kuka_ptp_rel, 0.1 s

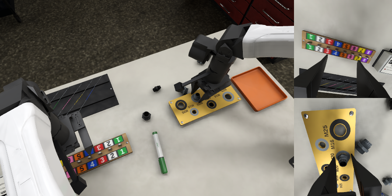R joints 25 30 86 63 90 114, 423 -88 33, 0 1 -100, 100 1 0, 40. L joints -6 29 69 81 93 -9, 415 351 115, 1 5 -100, 5 100 5, 75. Camera 241 217 612, 42 -23 -88, -52 -85 -3

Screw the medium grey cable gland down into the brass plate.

R: PTP_REL {A1 -0.01, A2 0.03, A3 -0.11, A4 0.08, A5 0.12, A6 -2.08}
